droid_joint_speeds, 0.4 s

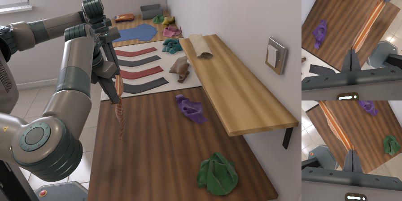R joints 87 34 -70 122 -93 93 37, 534 -78 1061, 18 22 -96, 77 -64 0, 2. L joints 83 43 -65 124 -91 95 29, 535 150 1062, 18 -21 -96, -76 -65 0, 2. Torso joints 707. Base. Camera 643 -810 1528, 2 83 -56, 99 -10 -11

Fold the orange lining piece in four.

[0.00, 0.00, 0.00, 0.00, 0.00, 0.00, 0.00, 1.00, 0.00, 0.00, 0.00, 0.00, 0.00, 0.00, 0.00, 1.00, 0.000, 0.000, 0.000, 0.000]
